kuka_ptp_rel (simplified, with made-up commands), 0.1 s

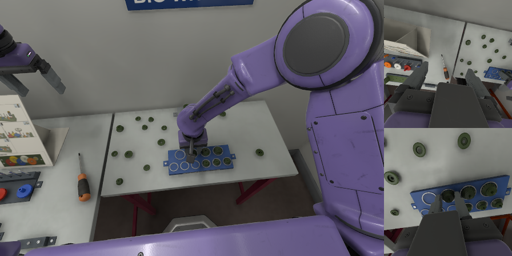R joints 135 -10 30 110 -23 -33 64, 407 -38 39, 1 0 -100, 1 -100 0, 33. L joints 151 -4 -27 86 40 -82 -5, 522 386 291, 0 0 -100, 0 -100 0, 94. Torso joints 734. Base. Head -6 57. Camera 121 -7 637, 55 -6 -84, -10 -99 0

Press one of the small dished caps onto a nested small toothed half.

R: PTP_REL {A1 -0.59, A2 1.80, A3 -0.53, A4 -2.04, A5 0.60, A6 -2.57, A7 -1.44}
L: PTP_REL {A1 -0.19, A2 0.04, A3 0.03, A4 -0.24, A5 0.03, A6 -0.09, A7 0.11}
